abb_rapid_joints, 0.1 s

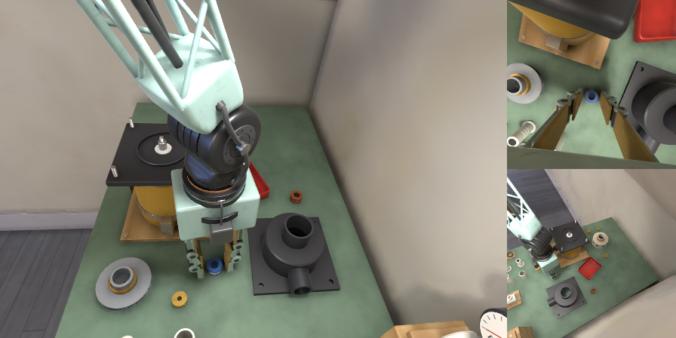R joints 49 52 104 0 24 -60, 534 -584 31, 0 0 -100, 19 -98 0, 46. Torso joints 166. Camera 250 -584 581, 70 -14 -70, -10 -99 9
MoveAbsJ [49.2,51.9,103.9,0.2,24.3,-60.1], vmax, fine, tool0;
g_MoveTo 46.1;
Set_torso [165.5];

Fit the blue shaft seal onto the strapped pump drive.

MoveAbsJ [49.2,52.1,104.1,0.1,23.8,-60.1], vmax, fine, tool0;
